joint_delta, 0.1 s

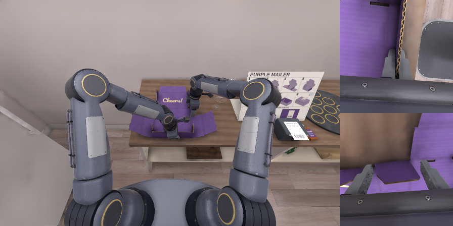R joints 5 60 21 69 -40 63 117, 591 -135 845, -2 5 -100, -100 -3 2, 81. L joints -9 54 20 106 -42 28 -31, 414 -43 820, 1 -31 -95, -100 -1 -1, 3. Torso joints 505. Base. Head 0 52. Camera 47 0 1512, 61 0 -79, 0 -100 0

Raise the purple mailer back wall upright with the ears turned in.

R501502502500496497502500 L498512489497497488510497 T499 B500500500 E500500
